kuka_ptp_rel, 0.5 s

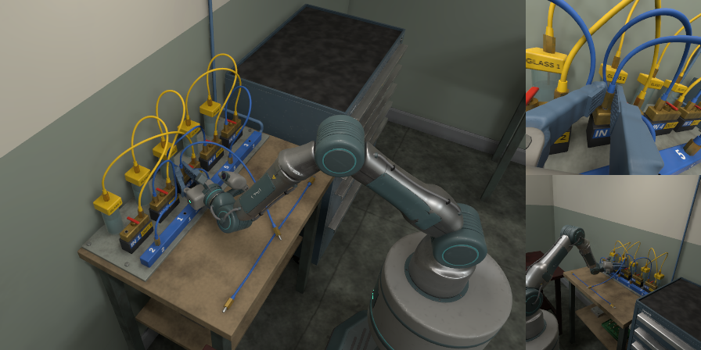R joints -17 48 99 -134 65 -23, 797 71 105, 92 -40 0, -40 -92 0, 12. Torso joints 27. Base. Camera 175 866 1051, 30 -65 -70, -90 -44 3

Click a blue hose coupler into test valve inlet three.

PTP_REL {A1 0.05, A2 1.21, A3 -0.45, A4 -0.16, A5 0.10, A6 0.51}
GRIP(0.3)
